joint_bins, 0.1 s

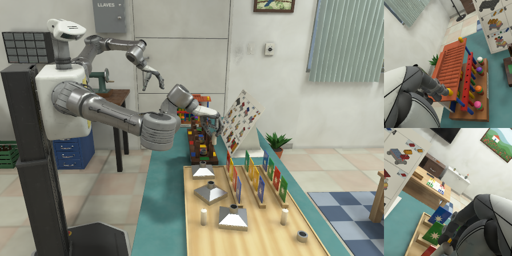R joints 59 66 -63 129 31 -94 98, 641 -280 188, 21 -8 -97, 88 -41 23, 11, tips 16 37 134, 26 65 135, 6 63 135, -11 47 60. L joints 92 96 -78 125 -104 73 -111, 512 332 266, 0 0 -100, -97 -26 0, 104, tips 9 10 133, 25 -112 135, 6 -113 135, -11 -113 131. Torso joints 696. Base. Camera 153 -1310 649, 33 87 -36, 94 -34 1

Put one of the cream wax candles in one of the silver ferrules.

133 116 126 124 128 121 130 0 128 128 128 128 128 128 128 128 128 128 128 128 128 128 128 128 128 128 128 255 128 128 128 128 128 128 128 128 128 128 128 128 128 128 128 128
